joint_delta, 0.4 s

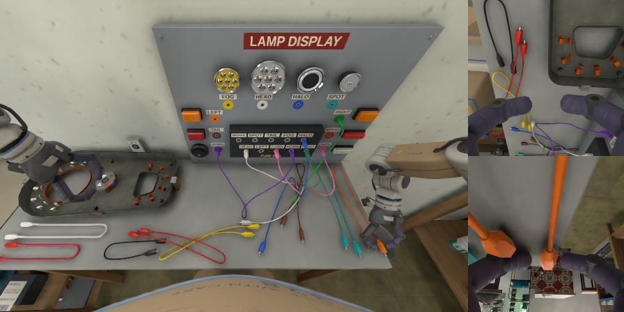R joints 78 34 -143 61 -69 35 -159, 221 -463 852, -63 -3 -78, 5 -100 0, 26, tips 0 -21 130, 0 21 131. L joints 121 71 -118 119 -72 19 -33, 323 351 1070, 4 -29 -95, 99 12 0, 26, tips 0 22 130, 0 -21 130. Torso joints 606. Base. Head 0 50. Camera 93 1 1470, 64 0 -77, 0 -100 0

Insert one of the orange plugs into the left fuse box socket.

R493497498491504503498490t500506500i500495500 L500499500500500500500499t500500500i500500500 B500500500
